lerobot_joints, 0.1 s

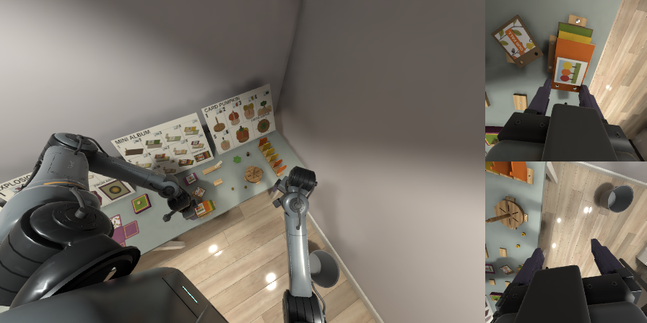R joints 19 -6 -37 89 20 -110 18, 463 5 226, 0 0 -100, 0 -100 0, 94. L joints 19 70 -84 114 -33 -36 85, 165 328 46, -3 -4 -100, -42 -91 5, 55. Torso joints 772. Base. Camera 209 38 924, 35 27 -90, 62 -79 0
{"right_j1.pos": 19.4, "right_j2.pos": -6.4, "right_j3.pos": -36.7, "right_j4.pos": 89.5, "right_j5.pos": 19.5, "right_j6.pos": -109.9, "right_j7.pos": 18.2, "right_grip.pos": 100, "left_j1.pos": 19.0, "left_j2.pos": 70.2, "left_j3.pos": -84.4, "left_j4.pos": 113.6, "left_j5.pos": -32.9, "left_j6.pos": -36.5, "left_j7.pos": 85.4, "left_grip.pos": 59, "t1.pos": 771.6, "forward.pos": 0.0, "left.pos": 0.0, "turn_left.pos": 0.0}

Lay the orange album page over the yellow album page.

{"right_j1.pos": 19.4, "right_j2.pos": -6.4, "right_j3.pos": -36.7, "right_j4.pos": 89.5, "right_j5.pos": 19.5, "right_j6.pos": -109.9, "right_j7.pos": 18.2, "right_grip.pos": 100, "left_j1.pos": 18.8, "left_j2.pos": 69.7, "left_j3.pos": -84.5, "left_j4.pos": 112.7, "left_j5.pos": -32.3, "left_j6.pos": -36.3, "left_j7.pos": 84.9, "left_grip.pos": 48, "t1.pos": 771.5, "forward.pos": -0.1, "left.pos": 0.2, "turn_left.pos": 0.0}
